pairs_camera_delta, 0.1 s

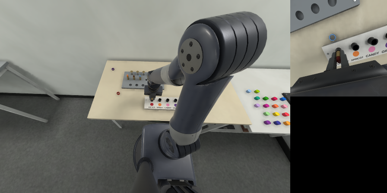R 50 10 692, 0 50 87, 100 6 -3, 14. Base. Camera 664, 0 -50 -87

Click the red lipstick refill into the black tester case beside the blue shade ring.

position x=+0 y=+2 z=+2 grip=-14 | base forward=+0 left=+0 turn_left=+0.0
